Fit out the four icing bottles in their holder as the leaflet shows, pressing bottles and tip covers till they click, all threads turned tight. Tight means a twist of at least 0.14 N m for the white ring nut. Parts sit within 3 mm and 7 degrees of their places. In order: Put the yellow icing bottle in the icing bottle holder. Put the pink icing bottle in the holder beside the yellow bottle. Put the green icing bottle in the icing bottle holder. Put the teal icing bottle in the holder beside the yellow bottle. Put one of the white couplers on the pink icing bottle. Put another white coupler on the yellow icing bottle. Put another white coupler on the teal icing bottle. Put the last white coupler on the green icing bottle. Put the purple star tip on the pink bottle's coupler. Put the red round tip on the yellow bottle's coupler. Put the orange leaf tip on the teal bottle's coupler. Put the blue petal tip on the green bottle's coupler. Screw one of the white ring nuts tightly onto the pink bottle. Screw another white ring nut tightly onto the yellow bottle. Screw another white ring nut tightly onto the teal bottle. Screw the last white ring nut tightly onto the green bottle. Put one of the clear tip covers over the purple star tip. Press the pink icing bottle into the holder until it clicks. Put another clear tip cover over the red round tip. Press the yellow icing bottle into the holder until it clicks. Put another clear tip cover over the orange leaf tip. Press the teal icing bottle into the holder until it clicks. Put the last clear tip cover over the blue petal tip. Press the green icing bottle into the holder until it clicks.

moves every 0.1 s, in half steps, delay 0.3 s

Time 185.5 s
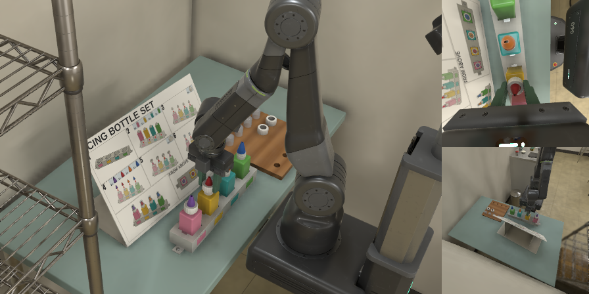C541 R509784532500600500569500428034e543642508

R500502500501606501500
R500502500501606501500
R499502501500604500500
R499502501500604500500
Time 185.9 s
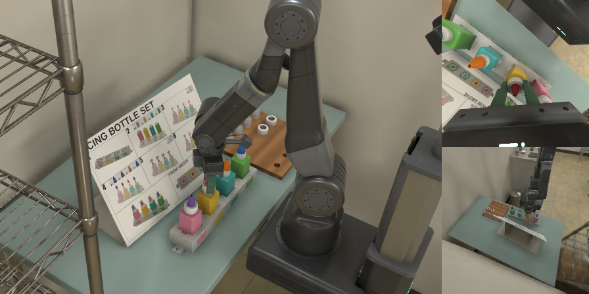C541 R509784532500600500498500400034e543643508

R500502500501606501500
R500502500501606501500
R499502501501606501500
R499502501500606500500
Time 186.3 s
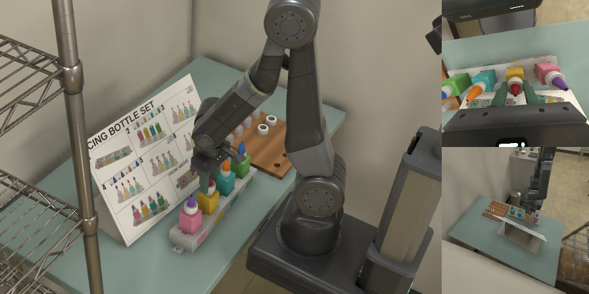C541 R509784532501600500428500430034e543643508

R501502501500604500500
R501502501501604501500
R500502500501606501500
R500502500500606500500
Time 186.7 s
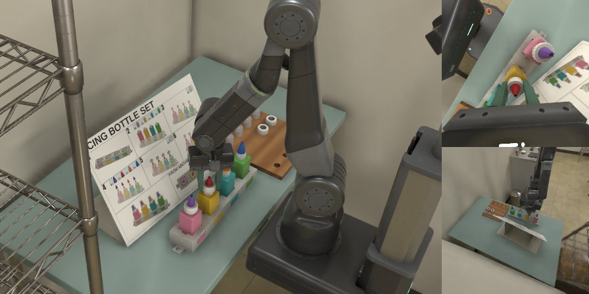C541 R509784532501600500400501501034e543643508

R500502500500604500500
R500502500500604500500
R500502500500602500500
R500502500500584500500
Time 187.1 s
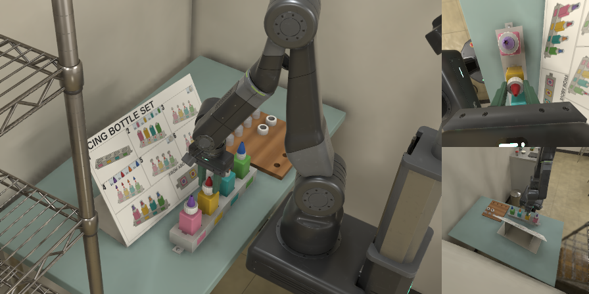C541 R509784531500600500430500571034e543643508

R500502500500560500510
R500502500500534500500
hold
hold
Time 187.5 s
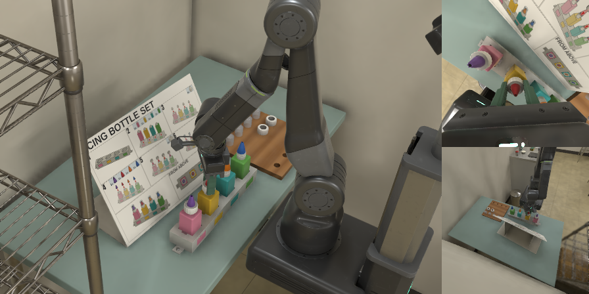C541 R509784532500600500489500599034e543643508

hold
hold
R501500501500496500500
R501500501500478500500
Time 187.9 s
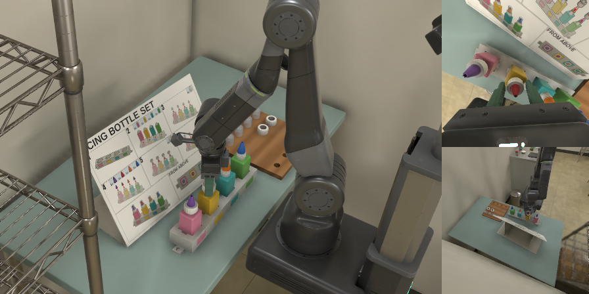C541 R509785532500600500499500600044e542643508

R500500500500456500500
R501498499500430500500
R501498499500408500500
R500500500500398500500
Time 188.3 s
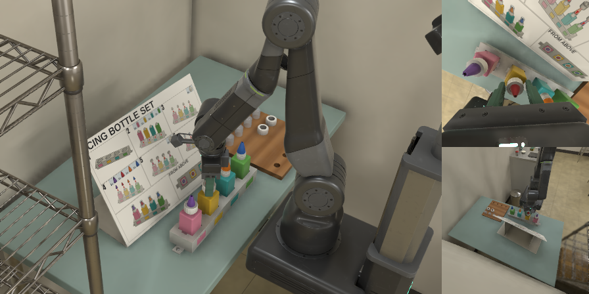C541 R509785532500600500488500599044e542643508

R501500501500398500500
R501500501500398500500
R501498499500398500500
R501498499500398500500
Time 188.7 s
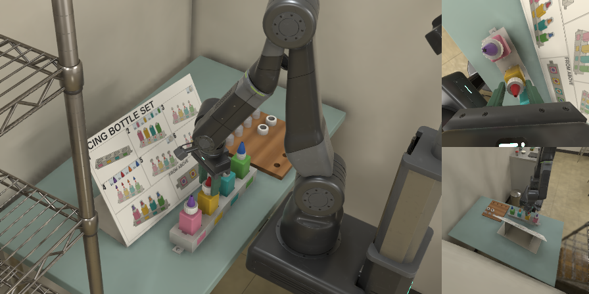C541 R509785532500600500428500569044e542643508

R501500499500396500500
R501500501500396500500
R500500500500398500500
R500498500500398500500
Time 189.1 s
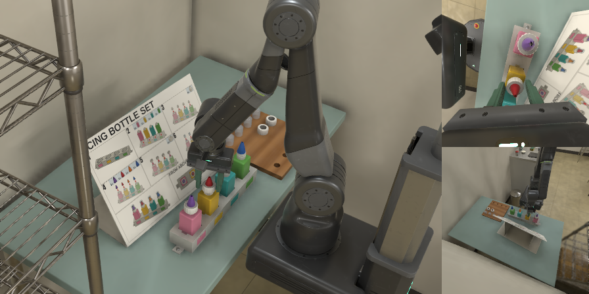C541 R509784532500600500400500500044e543643508

R500498500500398500500
R501500501500398500500
R503500500500398500500
R501500499500396500500
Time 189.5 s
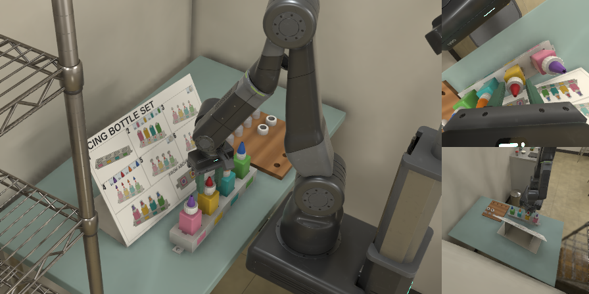C541 R509784532500600500428500431044e543643508

R501498499500396500500
R500498500500398500500
R500500500500398500500
R500500500500398500500
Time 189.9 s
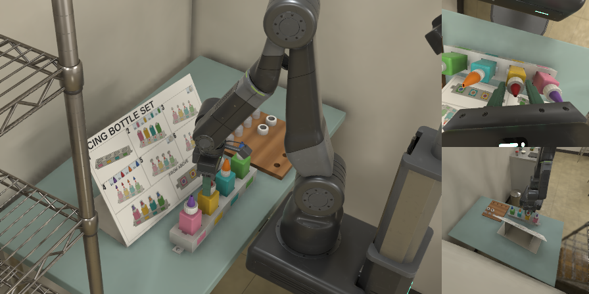C541 R509784531500600500497500400044e543643508

R501500501501398501500
R501498501501398501500
R501498499500396500500
R501500499500396500500
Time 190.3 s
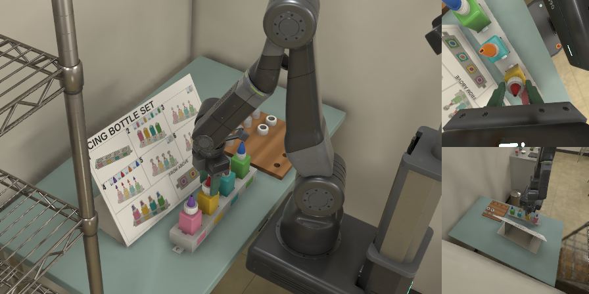C541 R509784532500600500567500425044e543643508

R500500500500398500500
R501500501500398500500
R500498500500398500500
R501498499500398500500
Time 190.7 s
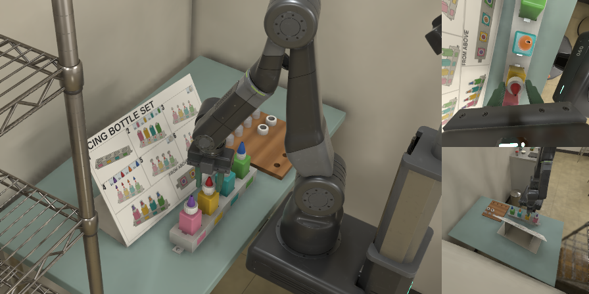C541 R509784531500600500600500493044e543643508

R501500499501400501500
R501500501500418500500
R501500501500442500460
R500500500500468500460
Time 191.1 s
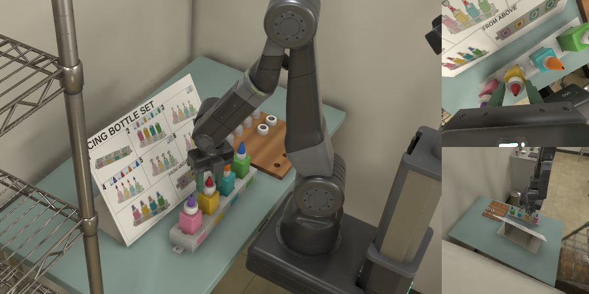C541 R509784531500600500577500564044e543643508

R501498499500490500460
hold
R500500500500500500466
hold
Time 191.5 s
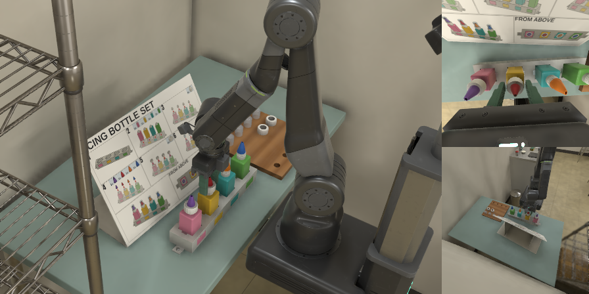C541 R509784532500600500549500587040e543643508

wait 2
R500500500500522500500
R500500500500546500500
R500500500500572500500
R500500500500592500500
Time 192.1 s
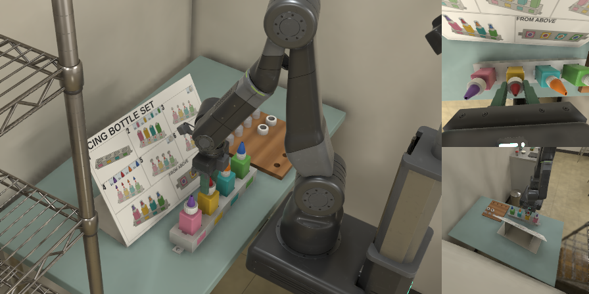C541 R509784532500600500550500587034e543643508

R500500500501602501500
R500500500501602501500
R500500500500602500500
R500500500500604500500
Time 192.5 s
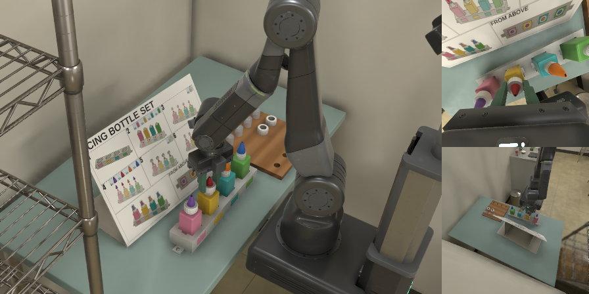C541 R509784532500600500589500545034e543643508

R500500500500604500500
R500500500500602500500
R500500500500602500500
R500500500500604500500
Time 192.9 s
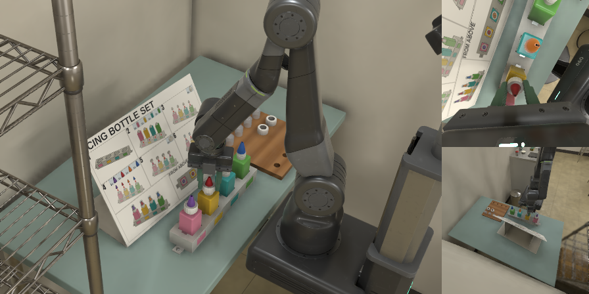C541 R509784532500600500595500470034e543643508

R500500500500604500500
R500500500500602500500
R500500500500602500500
R500500500500602500500
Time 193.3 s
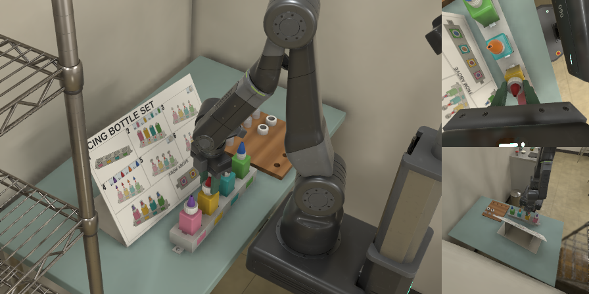C541 R509784532500600500548500412034e543643508

R500500500500604500500
R500500500500604500500
R500500500500602500500
R500500500500602500500
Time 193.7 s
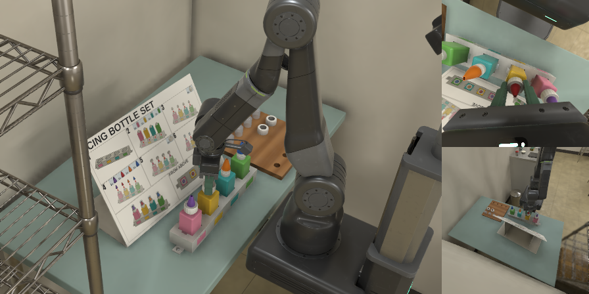C541 R509784532500600500474500404034e543643508

R500500500500604500500
R500500500500604500500
R500500500500602500500
R500500500500602500500
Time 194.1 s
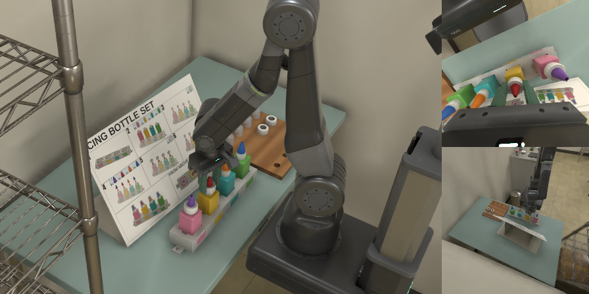C541 R509784531500600500414500449034e542643508

R500500500500602500500
R500500500500604500500
R500500500500604500500
R500500500500602500500
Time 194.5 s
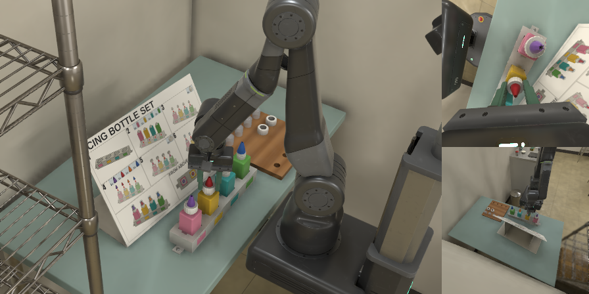C541 R509785531500600500403501523034e542643508

R500500500500602500500
R500500500500600500500
R500500500500582500500
R500500500500558500510
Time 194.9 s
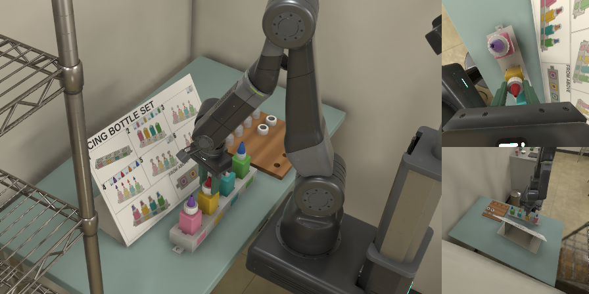C541 R509785531500600500446501584034e542643508

R500500500500532500500
hold
hold
hold
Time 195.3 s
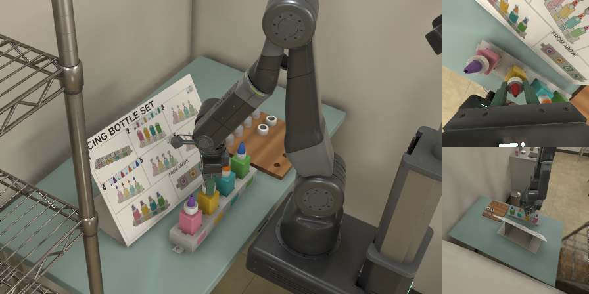C541 R509785532500600500497500600034e542643508

hold
R503498500500496500500
R503498500500478500500
R503500500500456500500
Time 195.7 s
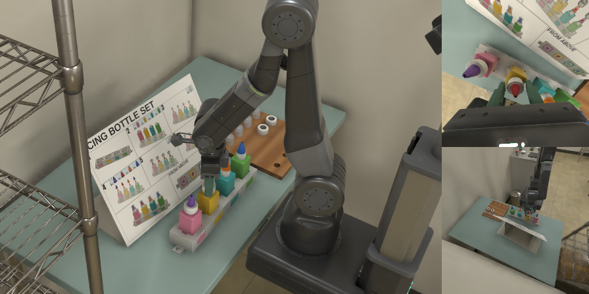C541 R509785532500600500499500600044e542643508

R500500500500430500500
R500500500500408500500
R500500500500400500500
R501500499500398500500
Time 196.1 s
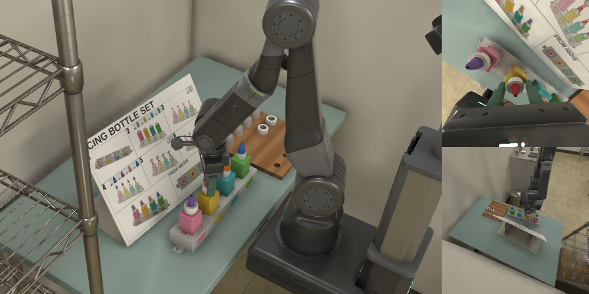C541 R509785532500600500468500595044e542643508

R501500499500398500500
R501498501500396500500
R501498501500396500500
R500500500500398500500
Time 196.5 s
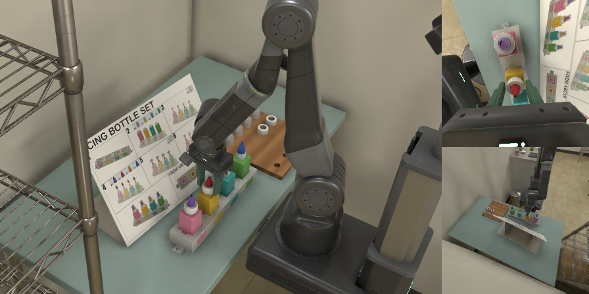C541 R509785531500600500412500547044e542643508

R501500499500398500500
R500500500500398500500
R500500500500398500500
R500500500500398500500
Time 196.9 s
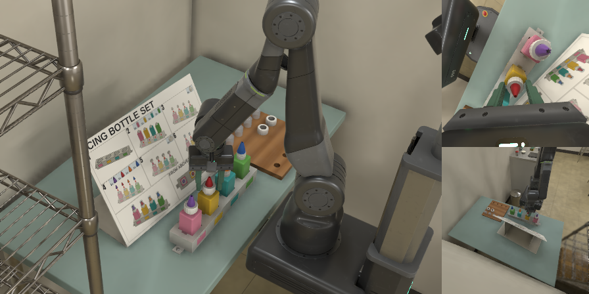C541 R509785532500600500404500472044e542643508

R501498499500396500500
R503498500500396500500
R501500501500398500500
R500500500500398500500
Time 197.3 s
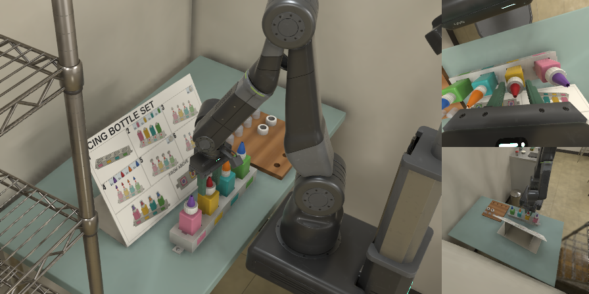C541 R509785531500600500450500413044e542643508

R500500500500398500500
R500500500500398500500
R500500500500398500500
R500498500500396500500
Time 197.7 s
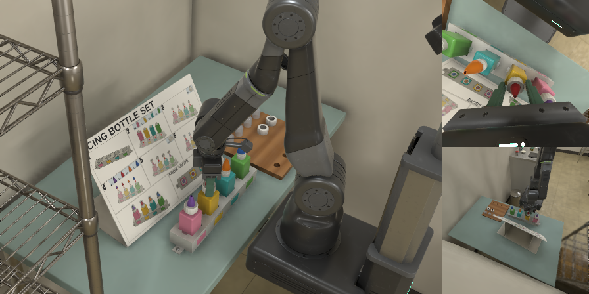C541 R509785532500600500524500403044e542643508

R503498500500396500500
R503500500500398500500
R501500499500398500500
R500500500500398500500
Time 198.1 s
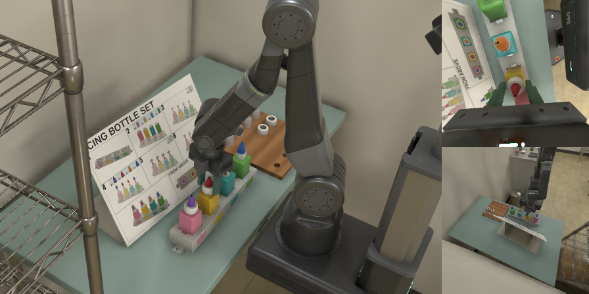C541 R509785532500600500585500448044e542643508

R500500500501398501500
R501500501501398501500
R503498500500396500500
R500498500500400500500
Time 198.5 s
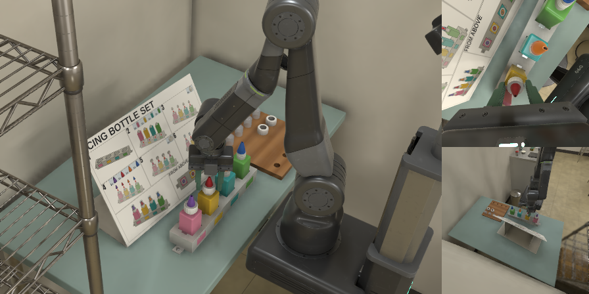C541 R509785532500600500598500521044e542643508

R500500500500418500500
R500500500500442500460
R500500500500470500460
R501500499500490500460
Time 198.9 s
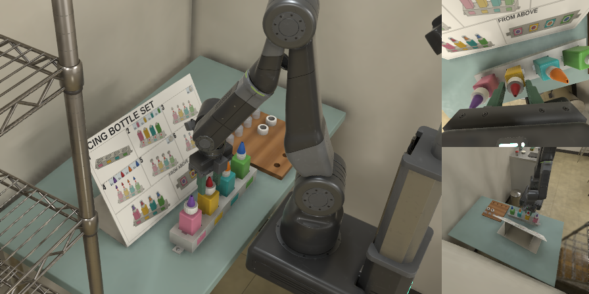C541 R509785532500600500561500580044e542643508

hold
hold
R500498500500500500490
R500498500500500500490
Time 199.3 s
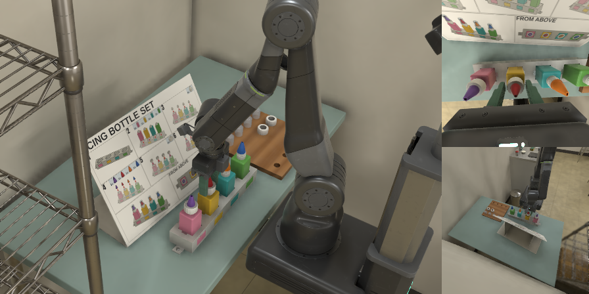C541 R509785531500600500549500587034e542643508

R500498500500500500490
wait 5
R500498500500522500500
R500498500500546500500
R500498500500572500500
R500498500500592500500
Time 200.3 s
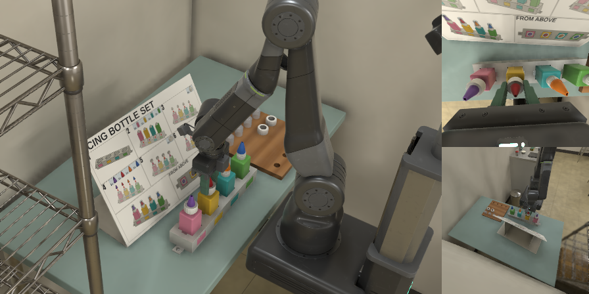C541 R509785532500600500554500584034e542643508

R500498500501600501500
R500498500501602501500
R500498500500604500500
R500498500500604500500
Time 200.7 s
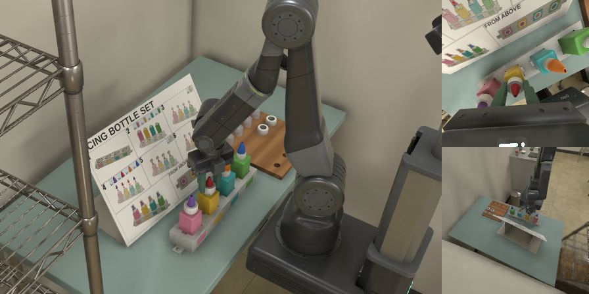C541 R509785531500600500593500536034e542643508

R500498500501602501500
R500498500500602500500
R500498500500602500500
R500500500501602501500
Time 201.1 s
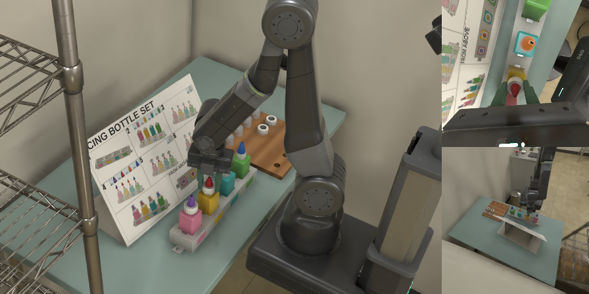C541 R509785531500600500592500461034e542643508

R500500500501602501500
R500500500500604500500
R501500501500604500500
R501500501500602500500
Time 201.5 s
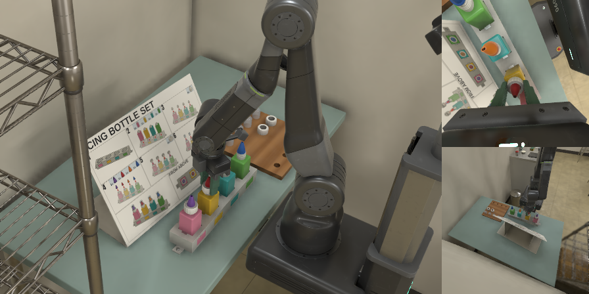C541 R509785531500600500540500408034e542643508

R500500500500602500500
R500500500500604500500
R501500499501604501500
R501500499501602501500
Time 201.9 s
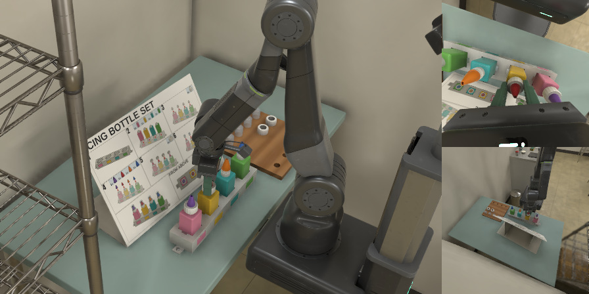C541 R509785532500600500465500406034e542643509

R500500500500602500500
R500500500500602500500
R500500500500604500500
R500500500500604500500
